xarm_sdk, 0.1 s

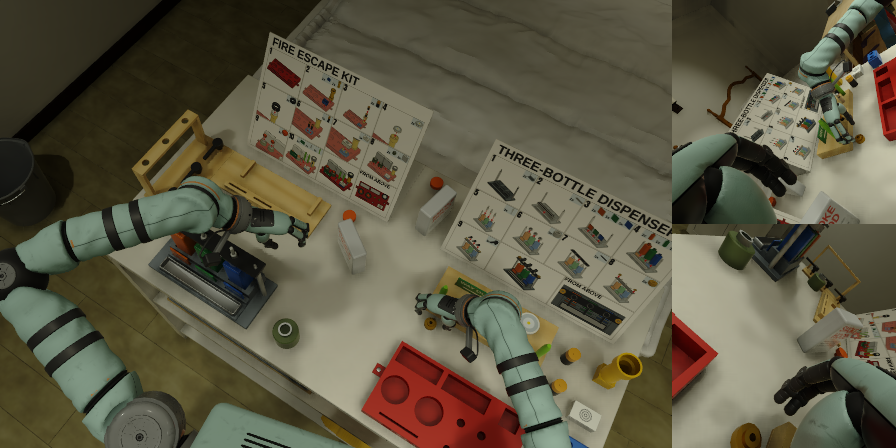R 582 -41 47, 0 0 -100, 11 99 0, 48, tips 13 9 104, 20 70 105, 5 70 105. L 486 251 265, 14 -16 -98, -63 75 -22, 37, tips 13 -14 104, 20 -64 106, 5 -64 106. Base. Camera 168 -58 1192, 38 24 -89, 54 -84 0
right.set_servo_cartesian([582.2, -40.9, 46.7, 179.8, -0.1, 173.6])
right.set_gripper_position(505)
right.move_thumb(12.7, 9.3, 104.1)
right.move_index(20.3, 69.9, 105.4)
right.move_middle(5.3, 69.6, 105.4)
left.set_servo_cartesian([485.9, 250.7, 264.8, -167.5, 0.2, -140.1])
left.set_gripper_position(388)
left.move_thumb(13.0, -14.4, 104.3)
left.move_index(20.1, -63.6, 105.6)
left.move_middle(5.0, -63.9, 105.7)
base.move(0.0, 0.0, 0.0)

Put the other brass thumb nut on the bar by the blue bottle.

right.set_servo_cartesian([581.3, -39.7, 32.2, 179.8, -0.1, 172.1])
right.set_gripper_position(424)
right.move_thumb(12.6, 12.3, 104.1)
right.move_index(20.3, 67.4, 105.4)
right.move_middle(5.3, 67.0, 105.3)
left.set_servo_cartesian([486.0, 250.6, 264.7, -167.6, 0.3, -140.1])
left.set_gripper_position(391)
left.move_thumb(13.1, -14.5, 104.3)
base.move(0.0, 0.1, 0.0)
